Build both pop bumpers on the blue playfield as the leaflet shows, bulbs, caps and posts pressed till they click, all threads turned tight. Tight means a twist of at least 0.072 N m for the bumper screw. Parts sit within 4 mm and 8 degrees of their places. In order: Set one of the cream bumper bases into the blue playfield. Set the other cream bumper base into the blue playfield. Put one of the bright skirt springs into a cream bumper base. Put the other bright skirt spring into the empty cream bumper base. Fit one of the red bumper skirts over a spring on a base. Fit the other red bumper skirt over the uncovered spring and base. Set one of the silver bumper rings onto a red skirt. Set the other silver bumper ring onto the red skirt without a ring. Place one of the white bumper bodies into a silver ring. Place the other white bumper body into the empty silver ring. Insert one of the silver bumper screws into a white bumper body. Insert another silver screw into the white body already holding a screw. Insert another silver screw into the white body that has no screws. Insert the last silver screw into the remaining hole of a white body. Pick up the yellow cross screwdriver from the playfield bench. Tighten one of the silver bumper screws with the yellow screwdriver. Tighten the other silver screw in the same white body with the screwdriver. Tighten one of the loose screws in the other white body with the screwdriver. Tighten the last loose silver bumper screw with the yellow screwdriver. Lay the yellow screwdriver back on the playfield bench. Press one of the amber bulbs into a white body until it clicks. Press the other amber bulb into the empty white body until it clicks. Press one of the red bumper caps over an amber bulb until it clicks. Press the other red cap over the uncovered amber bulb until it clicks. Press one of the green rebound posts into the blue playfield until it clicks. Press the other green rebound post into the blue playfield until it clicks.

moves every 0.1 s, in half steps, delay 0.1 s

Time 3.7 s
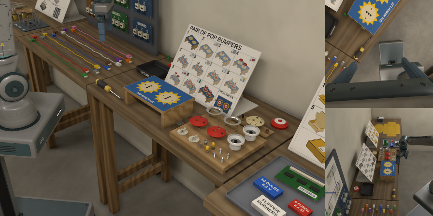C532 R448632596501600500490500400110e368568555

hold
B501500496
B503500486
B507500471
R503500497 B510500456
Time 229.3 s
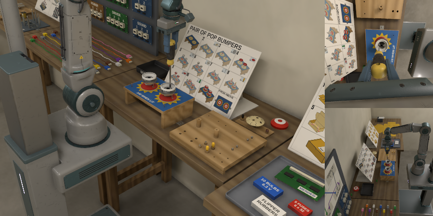C532 R510641581499600504442503419031e437567530

R501498498499384502500
R503500500500384500500
R501500498500384500500
R500500500498386499500
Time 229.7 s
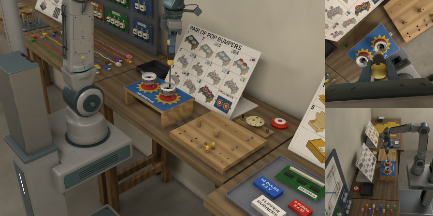C532 R510641581496600501525502403031e439567532

R502500501498386499500
R502498501500384500500
R502498501500384500500
R500500500500384500500
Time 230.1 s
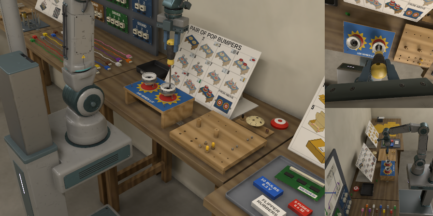C532 R510641581498600497590501456031e440567533

R500500500500384500500
R500500500500384500500
R499500502498386499500
R499500502498386499500
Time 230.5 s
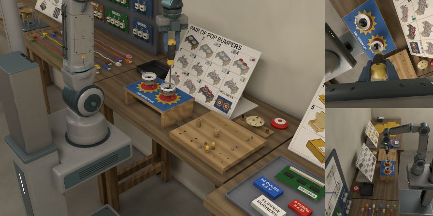C532 R510641581501600496591500541031e439567532

R499500502500384500500
R500500500500384500500
R500500500500392500500
R499504502500432500500
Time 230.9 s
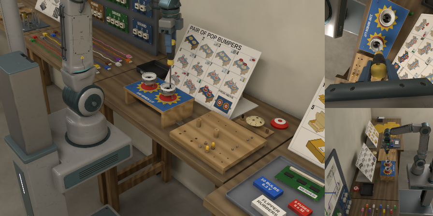C532 R510641581505600498529501596031e437567531

R500510500
hold
R500504500500500500500
hold
hold
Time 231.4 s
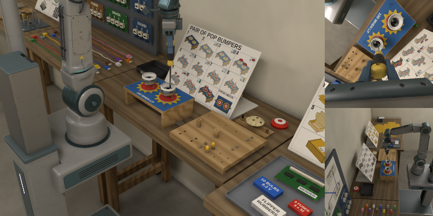C532 R510642581506600499509501600031e437567530

R501504498500548500500
R501504498500596500500
R501504498500616500500
R501504498500618500500
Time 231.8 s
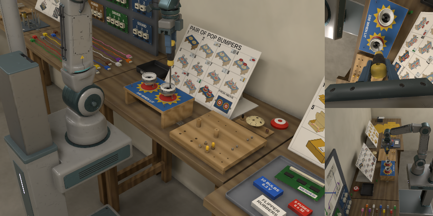C532 R510642581505600497551500586031e437567531

R501504498500618500500
R501504498502618501500
R501504498502618501500
R498502499500618500500
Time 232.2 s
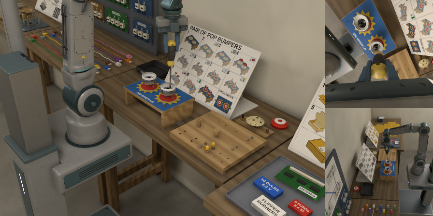C532 R510642581501600496599500516031e439567532

R498502499499616502500
R498502499502616501500
R498502499502616501500
R498502499502616501500
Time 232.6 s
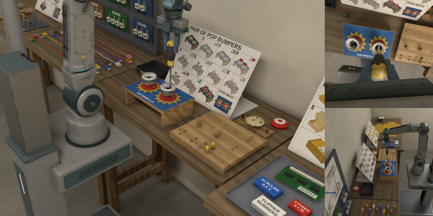C532 R510642581498600498576500435031e439567533

R498502499502616501500
R498502499502616501500
R499502502502616501500
R499502502502616501500
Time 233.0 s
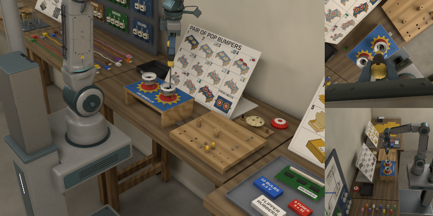C532 R510642580497600502499502400031e439567532

R499502502502616501500
R499502502502616501500
R499502502502616501500
R499502502502616501500
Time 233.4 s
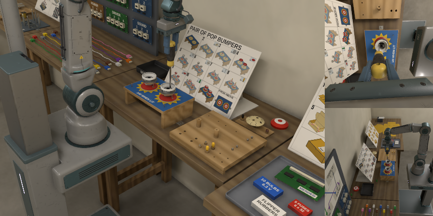C532 R510642581500600505422503437031e437567531

R499502502502616501500
R499502502502606501500
R499498502500566500500
R500492500500516500500
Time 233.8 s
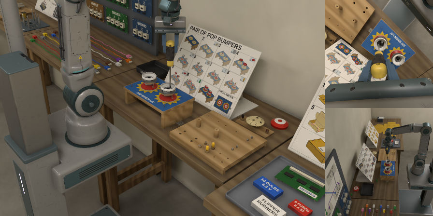C532 R510642581503600505401503511031e435567530

R500492500500456500500
R501496498500408500500
R501498498500388500500
R501498498499386502500
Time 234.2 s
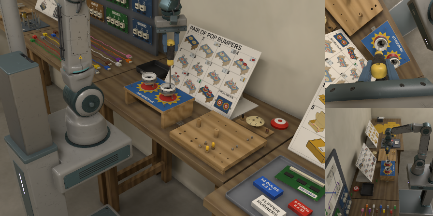C532 R510641581502600505405503470031e435567530

R500500500499386502500
R502500501500384500500
R503498500500384500500
R501498498500384500500
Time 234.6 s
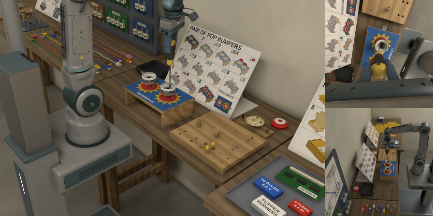C532 R510641581497600504461502408031e438567531

R500500500500384500500
R500500500498384499500
R502500501498386499500
R502500501500386500500
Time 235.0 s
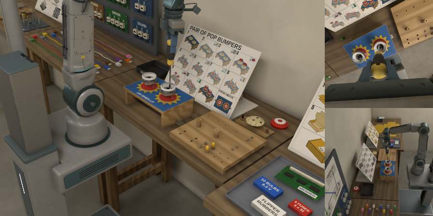C532 R510641581497600499545501411031e439567532

R502500501500384500500
R500498500500384500500
R500498500500384500500
R500500500498384499500
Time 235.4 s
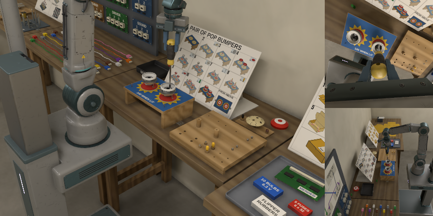C532 R510641581498600496597501477031e440567533

R500500500498384499500
R499500502500386500500
R499500502500386500500
R500500500500384500500
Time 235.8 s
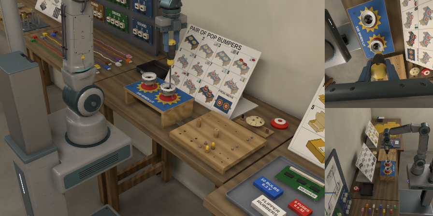C532 R510641581503600496581500559031e438567532

R500500500500384500500
R498500499500392500500
R497504500500432500500
R499508502
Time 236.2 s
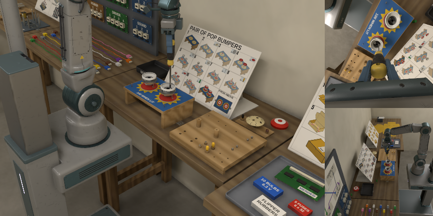C532 R510641581506600499513501599031e437567530

R502508501
hold
R500502500500500500500
hold
R500502500500508500500
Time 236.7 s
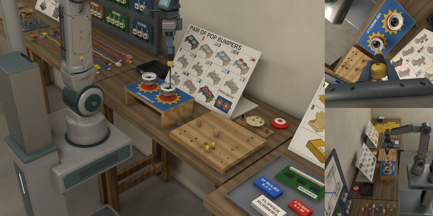C532 R510642581506600499509501600031e437567530

R501504498500548500500
R503504497499592502500
R503504497499612502500
R501504498499616502500
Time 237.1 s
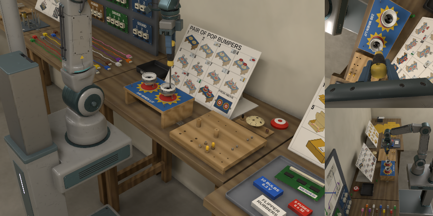C532 R510642581505600498542500591031e437567531

R500504497499618502500
R500504497499618502500
R500504497499618502500
R500504497499618502500
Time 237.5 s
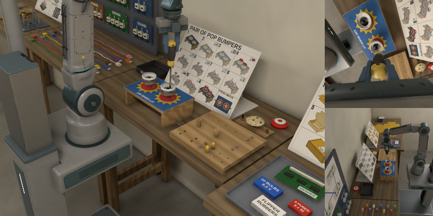C532 R510642581502600496593500537031e439567532

R500504497500618503500
R498504499500618503500
R498504499500618500500
R498504499500618500500
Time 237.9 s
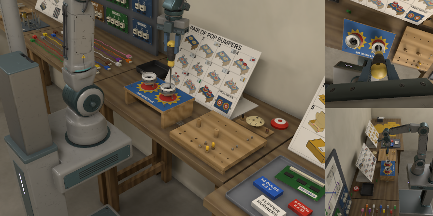C532 R511642581497600498583501444031e440567533

R498504499502618501500
R498504499502618501500
R497504500502618501500
R497504500502618501500
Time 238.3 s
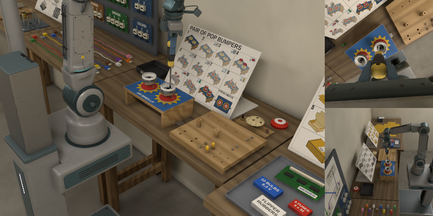C532 R510642580497600502510502401031e439567532

R499504502502618501500
R499504502502618501500
R499504502502618501500
R499504502502618501500
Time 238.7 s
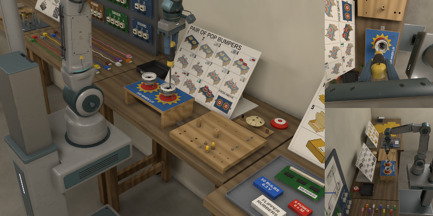C532 R510642580500600505430503428031e437567530

R500506503502618501500
R500504503500610500500
R500500500500480500500
hold
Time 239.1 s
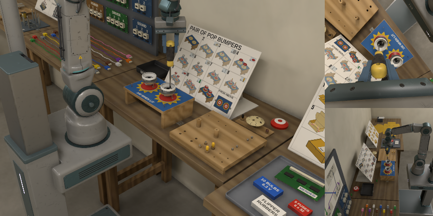C532 R509642581503600505400503504031e435567530

hold
hold
hold
R500486500500494500500
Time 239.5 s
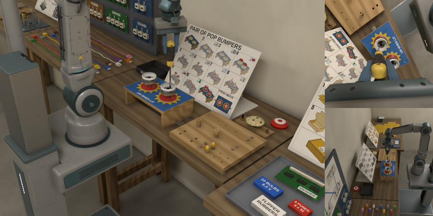C532 R510642581502600505403503476031e435567530

R500474500500482500500
R498470499500448500500
R495484496500414500500
R497498497500396500500
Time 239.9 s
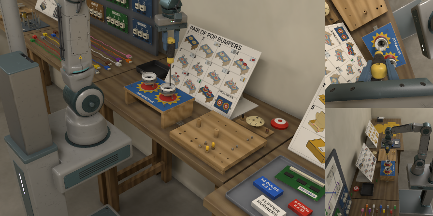C532 R509638580501600505409503459031e435567530

R497500497500394500500
R497500495500394500500
R498500496500394500500
R498500496498394499500
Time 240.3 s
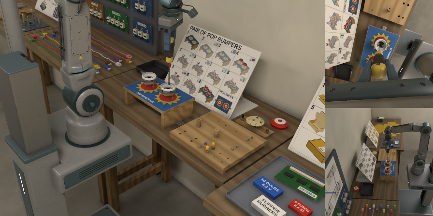C532 R509638580498600504465503406031e436567530

R498500496498392499500
R498500496498392499500
R498500496500394500500
R497500497499394502500
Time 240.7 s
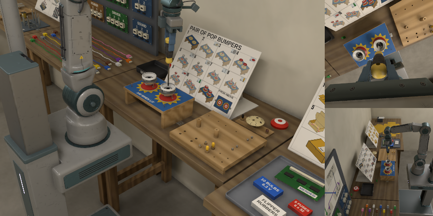C532 R508638579497600500543502410031e437567530

R497500497498392499500
R497500497498392499500
R495498496500394500500
R495498496500394500500
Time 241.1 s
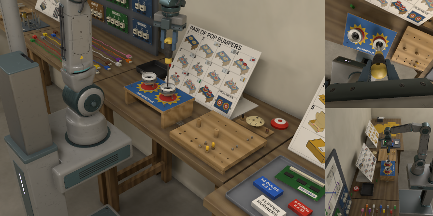C532 R508638578498600497595501469031e437567530

R495500496500392500500
R497500497500392500500
R497500497500394500500
R497500497498394499500
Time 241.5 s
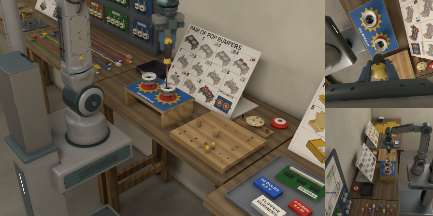C532 R507638578502600496588501547031e435567528

R496500499498396499500
R496506499500414500500
R498512499500438500500
R500510500500466500500
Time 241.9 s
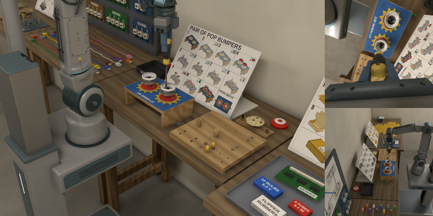C532 R506638578505600497539501592031e433567526

hold
R500500500
R498500499500500500500
hold
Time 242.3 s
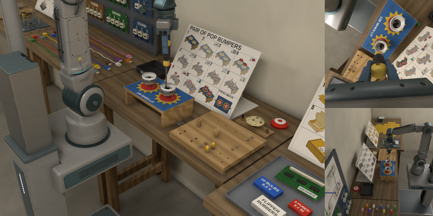C532 R506640578505600498519501598031e433567526

R498500499500502500500
R498502499500504500500
R498506499500504500500
R500508500500512500500
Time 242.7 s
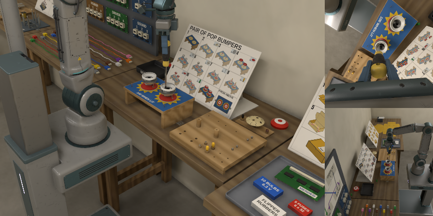C532 R505641577505600498520501598031e433567525

R501508498500550500500
R501506498500590500500
R503506500499608502500
R503506500499612502500
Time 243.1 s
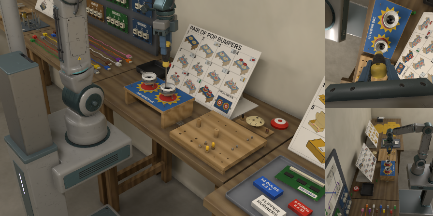C532 R506641577505600498544500590031e433567526

R501506498499614502500
R498506499500614500500
R498506499500614500500
R500506500499614502500
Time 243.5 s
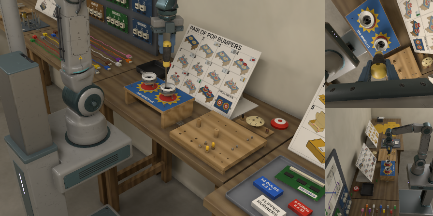C532 R506641577501600496599500517031e435567528

R501506498500614503500
R498506499500612503500
R498506499500612500500
R497504500500614500500
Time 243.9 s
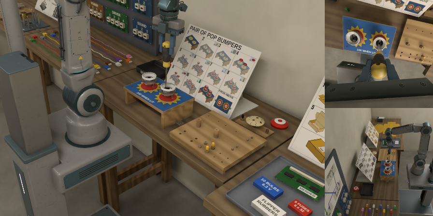C532 R506641577497600498578501438031e435567529

R498504499502614501500
R498504499502612501500
R499504502500612503500
R499504502499614502500
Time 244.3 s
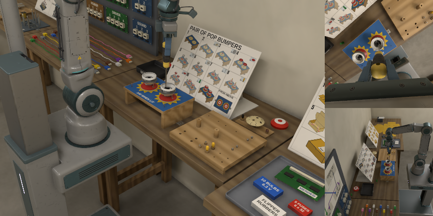C532 R506641576497600502505502400031e434567528

R499504502500614500500
R497504500502612501500
R499504502502612501500
R499504502500614500500
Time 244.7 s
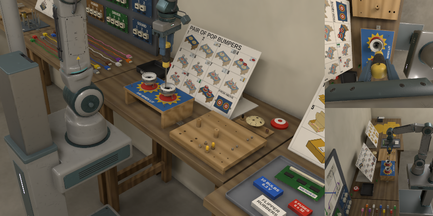C532 R505641576499600505429503430031e432567528

R499504502500614500500
R499504502502606501500
R500500500500566500500
R499494502500516500500
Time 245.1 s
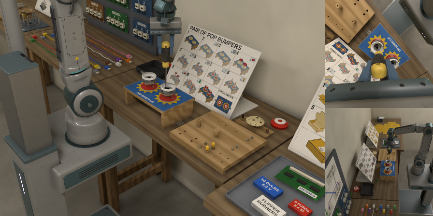C532 R505641577503600505400503505031e429567527

R500494500500456500500
R501496498500408500500
R501498498499388502500
R501498498499386502500
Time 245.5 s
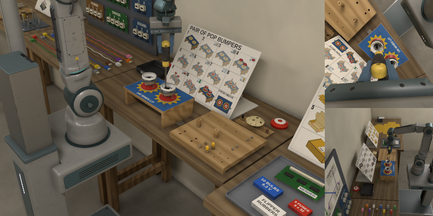C532 R505641577502600506402503480031e430567527

R503500500500386500500
R500500500500384500500
R500500500500384500500
R502500501500384500500
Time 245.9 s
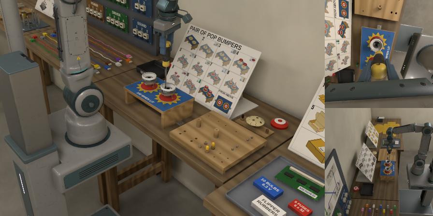C532 R505641576497600504452502412031e433567528

R503500500500386500500
R503498500500386500500
R500498500500384500500
R500500500498384499500
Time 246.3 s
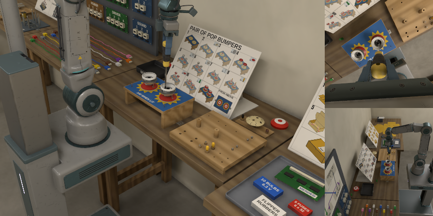C532 R506641577496600500535502407031e435567529

R502500501498384499500
R502500501500384500500
R500500500500384500500
R499500502500386500500
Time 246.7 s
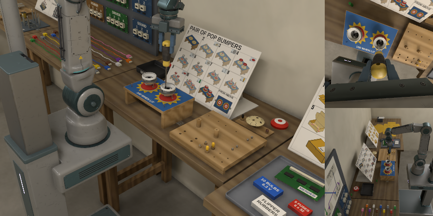C532 R506641577498600496595501467031e435567529

R499498502500386500500
R500498500500384500500
R500500500500384500500
R497500500500384500500
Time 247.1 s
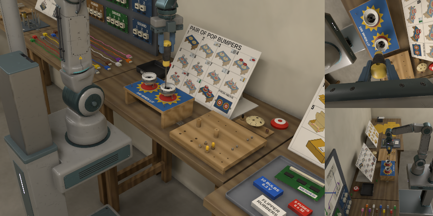C532 R506640577502600495586501551031e434567528

R497500500500384500500
R500500500500392500500
R500506500500434500500
R500510500500476500500
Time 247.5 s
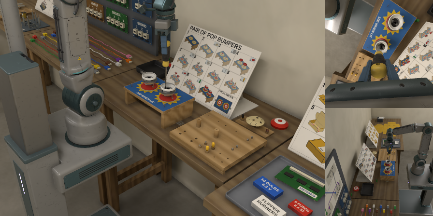C532 R505641577505600498518501598031e433567525

hold
hold
R500504500
hold
R500504500500510500500
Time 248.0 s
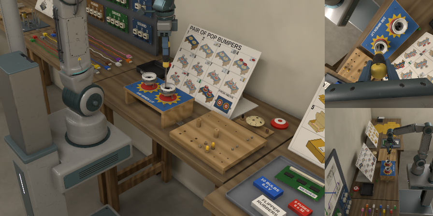C532 R505641577506600499508501600031e433567525

R501502498500550500500
R501500498499592502500
R501500498499612502500
R501498498499614502500
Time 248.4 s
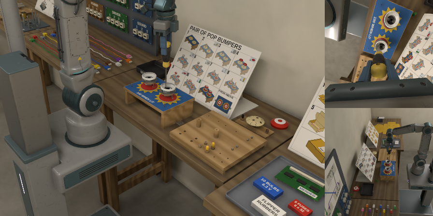C532 R506641577504600497551500586031e433567526

R500498497500616500500
R500500497500616500500
R500500497499614502500
R501500498499614502500
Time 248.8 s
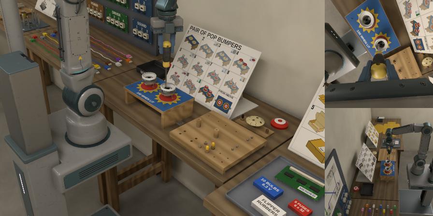C532 R506641577501600496599500516031e434567528

R498500499499616502500
R498500499500616500500
R498500499500616500500
R498500499499616502500
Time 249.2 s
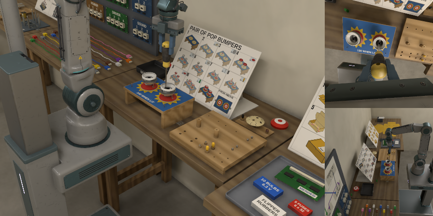C532 R506641577498600498576501435031e435567529

R498500499499614502500
R498500499500614500500
R498500499500616500500
R498500499502616501500
